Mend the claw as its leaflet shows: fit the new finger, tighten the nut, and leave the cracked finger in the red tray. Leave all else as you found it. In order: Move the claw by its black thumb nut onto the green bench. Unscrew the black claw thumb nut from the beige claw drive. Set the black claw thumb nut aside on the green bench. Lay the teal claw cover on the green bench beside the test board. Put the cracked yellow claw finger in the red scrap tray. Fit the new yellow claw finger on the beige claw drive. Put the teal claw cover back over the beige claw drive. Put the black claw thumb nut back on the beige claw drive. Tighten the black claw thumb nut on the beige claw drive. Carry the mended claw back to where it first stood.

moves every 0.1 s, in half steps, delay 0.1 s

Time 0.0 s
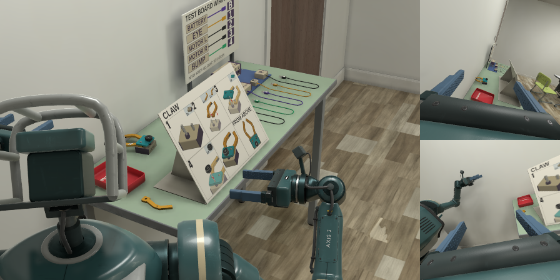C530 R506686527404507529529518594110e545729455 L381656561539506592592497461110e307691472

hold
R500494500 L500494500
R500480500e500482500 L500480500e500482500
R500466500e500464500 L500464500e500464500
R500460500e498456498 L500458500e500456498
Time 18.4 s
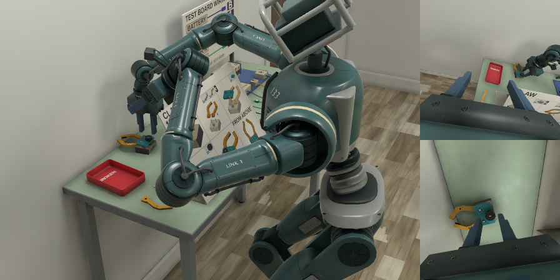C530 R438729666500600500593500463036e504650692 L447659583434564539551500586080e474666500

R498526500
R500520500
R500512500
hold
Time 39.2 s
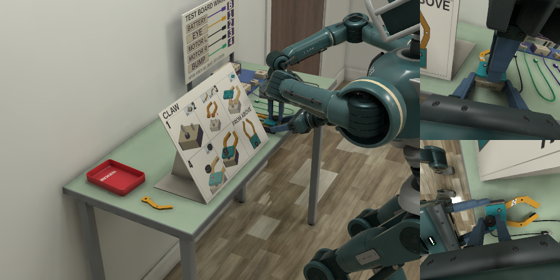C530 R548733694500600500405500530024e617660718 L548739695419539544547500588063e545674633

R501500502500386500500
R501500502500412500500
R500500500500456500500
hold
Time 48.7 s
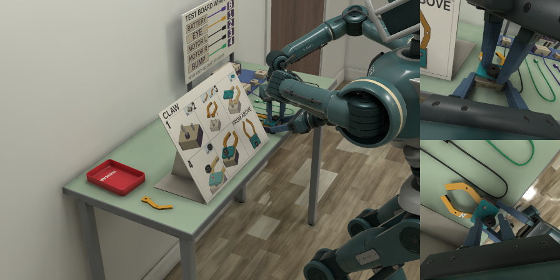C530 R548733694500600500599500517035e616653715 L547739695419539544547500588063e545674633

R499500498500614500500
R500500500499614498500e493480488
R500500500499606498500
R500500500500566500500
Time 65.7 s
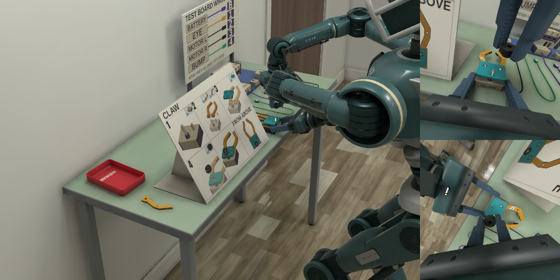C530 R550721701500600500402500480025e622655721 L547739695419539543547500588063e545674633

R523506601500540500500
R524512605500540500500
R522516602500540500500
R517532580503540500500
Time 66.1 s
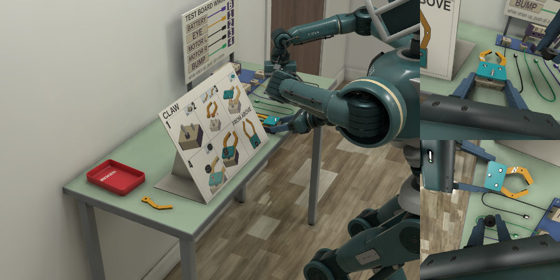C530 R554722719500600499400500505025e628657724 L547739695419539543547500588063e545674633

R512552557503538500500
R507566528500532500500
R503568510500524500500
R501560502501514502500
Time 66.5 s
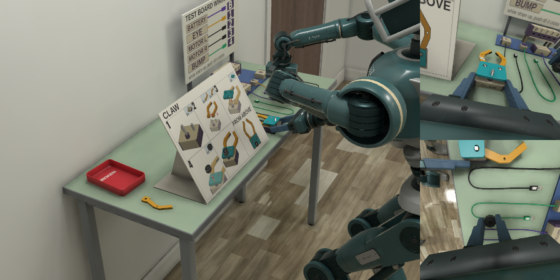C530 R557732732500600500405500532025e630662726 L547739695419539543547500588063e545674633

R500546500
R500530500
R499518498
hold
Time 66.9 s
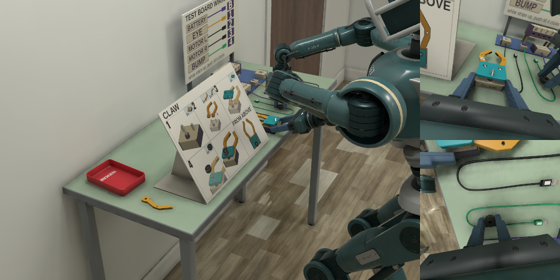C530 R557742732499600500407499538024e629667726 L547739695419539543547500588063e545674633

R500504500
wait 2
R500504500499500498515 L498500501500500500514
R500504500499500498514 L498500501500500500513
R500504500500500500500
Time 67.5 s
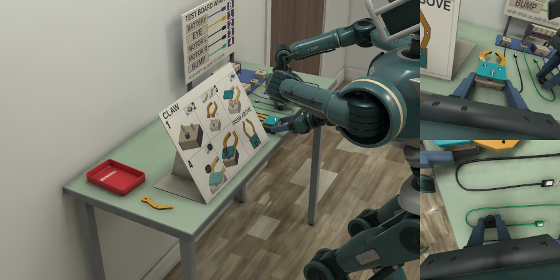C530 R557743732500600500407500538028e629668726 L547739695419539544547500588064e545674633

hold
R500496500 L505496496
R500490500 L512488493
R500486500 L526476487
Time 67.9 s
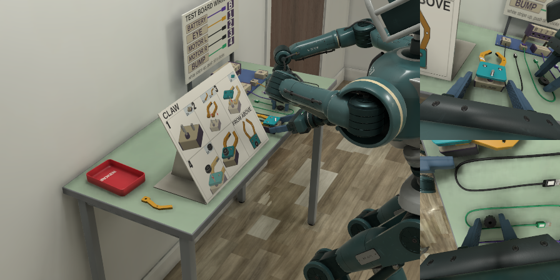C530 R557743732500600500407500538038e629668725 L548739695419539544547500588076e545674633

R500484500 L538462480
R499480498500504503500 L535456470498500497500
R498472497498512507500 L516454459495500491500
R498464497496520511500 L486460450492500486500
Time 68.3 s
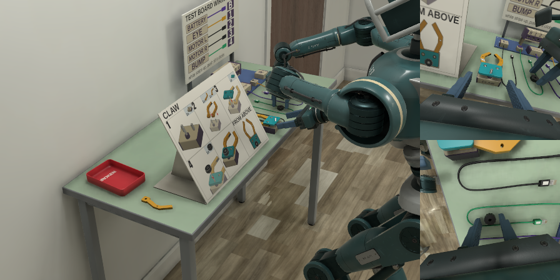C530 R557740732499600500408499539038e630666726 L554732691419540544548500588076e545670633

R496462495494528512500e526474510 L456466441490500480500
R496464488494532515500e530478512 L437472433487500477500
R494468479494532515500e534480511 L432474429486500473500
R496470472494532518500 L435474434487500474500
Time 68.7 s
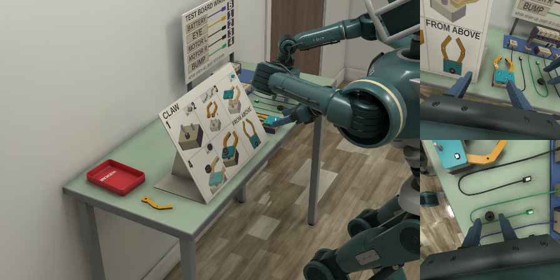C530 R556732731490599498417493555038e635662728 L547725678426553541548500588076e531661621

R497472470492534516500 L439476439487500477500
R497476464492534516500 L452482451491500482500
R495482455492532516500 L468488466493500488500
R497488451495532517500 L482494481495500494500
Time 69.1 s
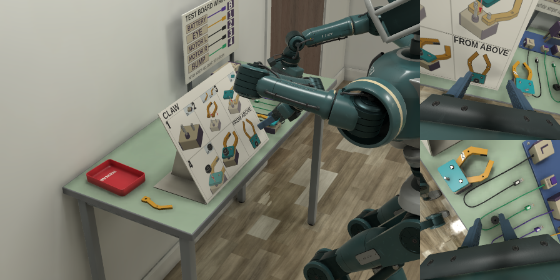C530 R555726724477597497434487574038e642659730 L534720666436568536549499587076e519654599

R497488451495532517500 L492496493498500497500
R496488450492532516500
R496490450492534516500
R497490451492534516500
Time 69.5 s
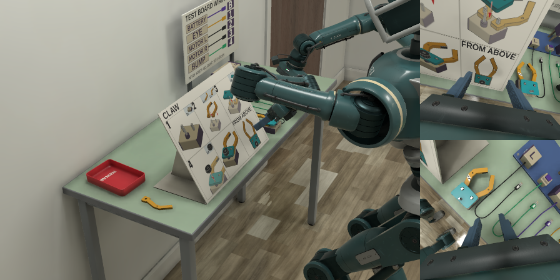C530 R554724714465594500455483588038e645657731 L532719663438571534549500587076e517652594

R499488450492534516500
R499488453494532515500
R497490454494532515500
R497492457494534515500e488496497
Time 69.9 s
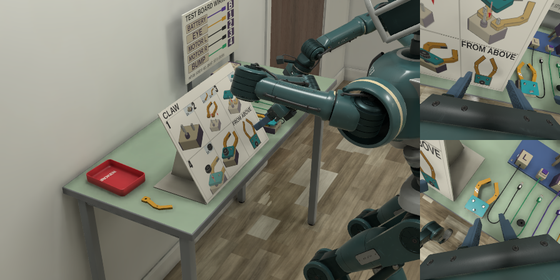C530 R554722704455589506479483596038e645656731 L532719663438571534549500587076e517652595

R498492458492534516500e483498495
R494494464494534518500
R493502475494534518500
R490510485492532516500
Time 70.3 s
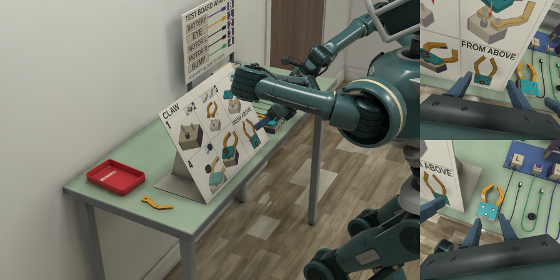C530 R553720695447583514505486599038e642656730 L532719663438571534549500587076e517652595

R489512489492532516500
R489512493495534517500
R492510499495534517500
R494510505494530515500e481518492
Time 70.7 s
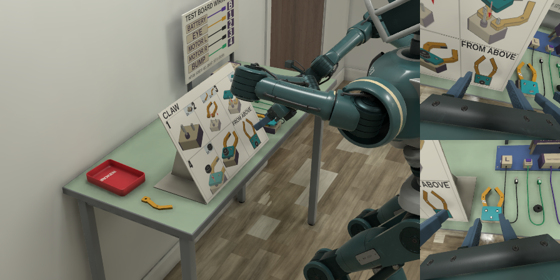C530 R551722693441577524530493595038e637662729 L532719663438571534549500587076e517652595

R493512508494524512500e484514492
R494508505496516508500e489516496
R498506501500508503500e496512498
hold
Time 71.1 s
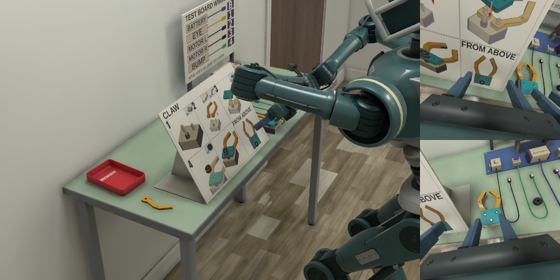C530 R549724694440573532547500588038e634666728 L532719663438571534549500587076e517652595

hold
hold
R497506502500500500538
R491512505
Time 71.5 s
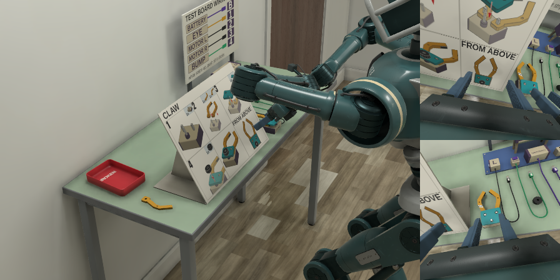C530 R549724694440573533548500588038e634666728 L532719663438571534549500587076e517652595

R489518506
R488522507
R488524507
R486524508
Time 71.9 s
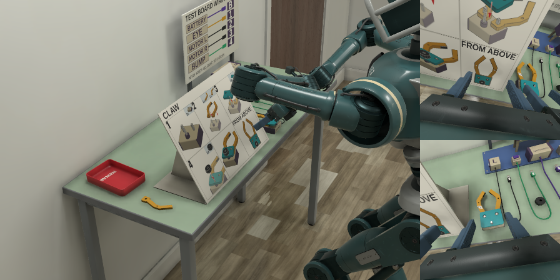C530 R547727695440573533548500588071e633668727 L532719663438571534549500587076e517652595

R486522508
R488522507
R489522506
R491518505
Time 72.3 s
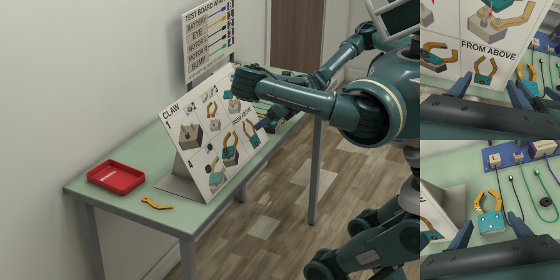C530 R544732696440573533548500588076e631671727 L532719663438571534549500587076e517652595

R494510502
hold
R500500500500502500500
hold
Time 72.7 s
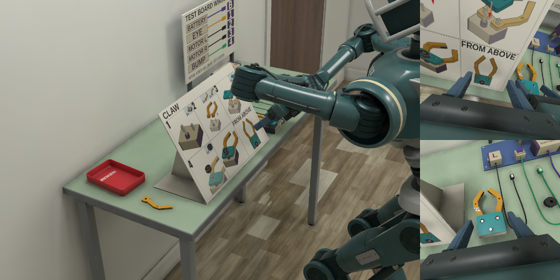C530 R543735697440573533548500588076e631673726 L532719663438571534549500587076e517652595

hold
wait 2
R500500500500500500460
R500500500500500500460
R500500500500500500460
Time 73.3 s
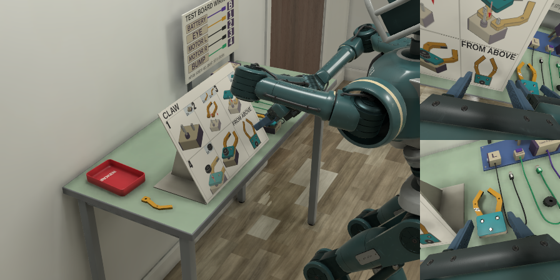C530 R543735697440573533549500587070e630673726 L532719663438571534549500587076e517652595

R500500500500500500460
R500500500500500500490
R500500500500500500490
R500492500500500500490
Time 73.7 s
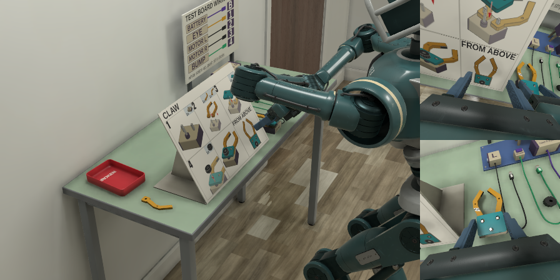C530 R543735697440573533549500587059e630673726 L532719663438571534549500587076e517652595

R500478500e502482503
R498458501500498500500e502468503
R497436502e508458507
R490422510501492502500e516454508
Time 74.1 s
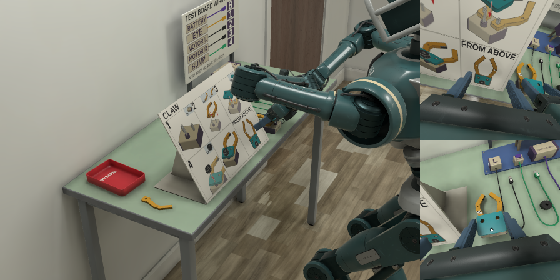C530 R543729697440573533548500588059e631670726 L532719663438571534549500587076e517652595

R479420522502482503500e526452510
R468432530504472502500
R460444539505466503500
R454460539505462503500
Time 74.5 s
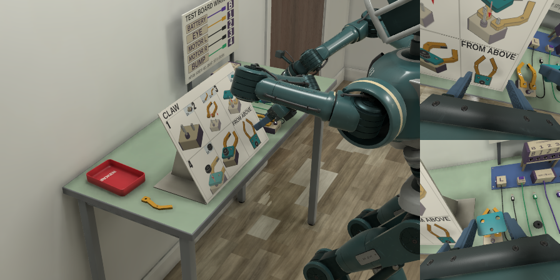C530 R538713702435571525534498594059e635660728 L532719663438571534549500587076e517653595

R450476534505460503500
R446494525502460503500
R442510517501460502500
R440526511500460500500
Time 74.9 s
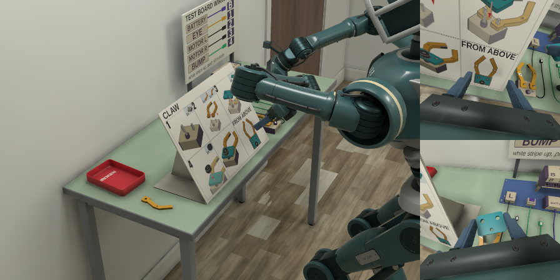C530 R527710708429570507506497600059e637658729 L532719663438571534549500587076e517653594

R439536507500462500500
R438544505497462500500
R437550501499460498500
R443560499499462498500
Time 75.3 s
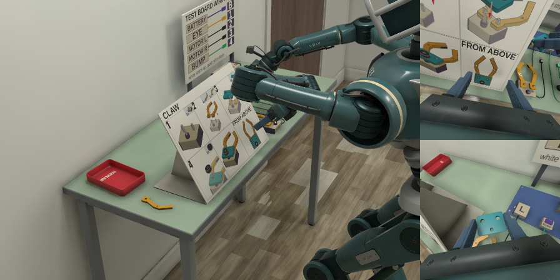C530 R514717710430570486478498598059e628665725 L532719663438571534549500587076e517653595

R452570497499468498500
R468578498499478498500
R483580498500488500500
R496570498
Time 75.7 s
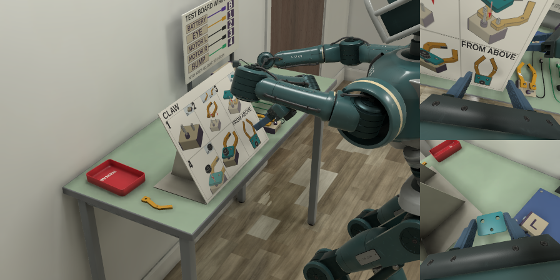C530 R505731709435571471459500591059e615681715 L532719663438571534549500587076e517653595

R500554500
R501536502
R500522500
R500512500
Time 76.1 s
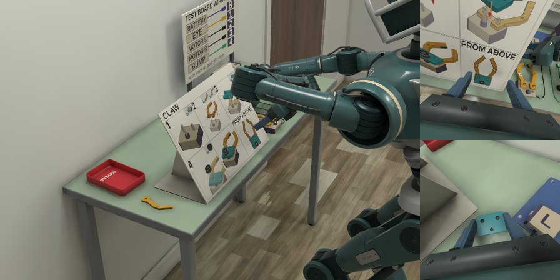C530 R505742709435570471458500591059e613688710 L532719663438571534549500587076e517653594

R500506500
hold
hold
R500506500500500497514 L500500500500500500462
R500506500502500499510
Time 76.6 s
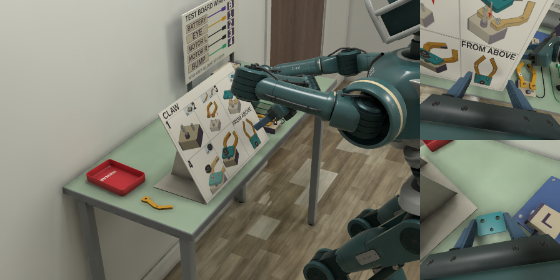C530 R505742709435570470458500591059e613688710 L532719663438571534549500587076e517653595

hold
hold
hold
hold
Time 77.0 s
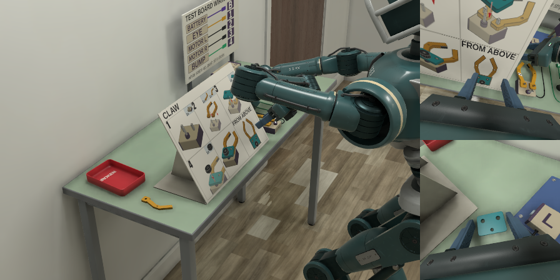C530 R505742709435570470458500591069e612688710 L532719663438571534549500587042e517653594

hold
hold
R502500503 L501500507500498500500
R509490505 L502500516499494498500
R521472511 L509498534498488497500
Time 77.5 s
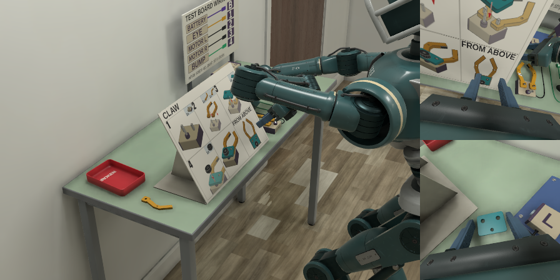C530 R505742709435570470458500591069e613688710 L532719664438571534548500588038e518653595

R532450515500502500500 L516496556498482494500
R549446523500506500500 L524494575497476492500e540506586
R566454529499510498500 L525494587495472491500e553508596
R582468537499516498500 L526496589494470492500e560510593
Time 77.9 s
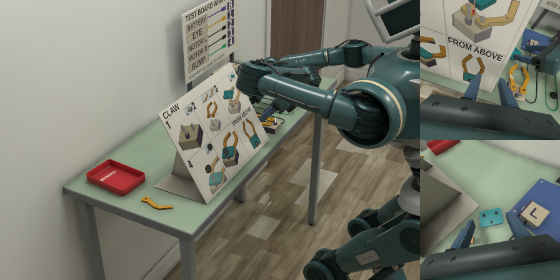C530 R512734712435570472460499592069e621683719 L535718675437574525537500593038e523654608

R593486541500524500500 L523500584497472492500
R597494543500528500500e600460546 L512512567498478494500
R599498542497528500500e598462535 L495532545499486496500
R598498540497526500500 L484540525499492498500
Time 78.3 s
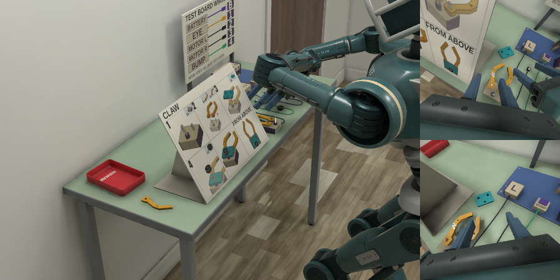C530 R531730721431571483476499597069e642675731 L540718692438578509518502598038e535657625

R599500542499526498500 L483536511500498500500
R595498540500526500500 L488522501
R590498536500526500500
R572500530499520498500 L498502501
